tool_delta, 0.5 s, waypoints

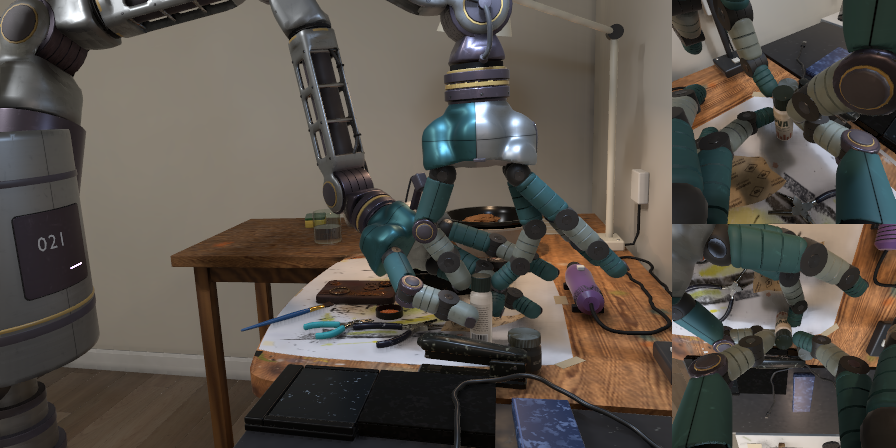R 188 225 755, 1 100 0, 97 -1 -22, 25, tips 0 -28 232, 37 158 212, 0 25 235, -37 164 207. L 183 278 760, 49 41 -77, -85 0 -53, 23, tips 0 27 231, 37 -124 232, 0 -24 234, -37 -124 232. Camera 340, -1 19 98, 100 7 0

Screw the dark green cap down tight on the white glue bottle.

R500500500501500500480t500522491i500494505m500467486r500489509 L500500500500500500486t500481493i500500500m500531486r500500500
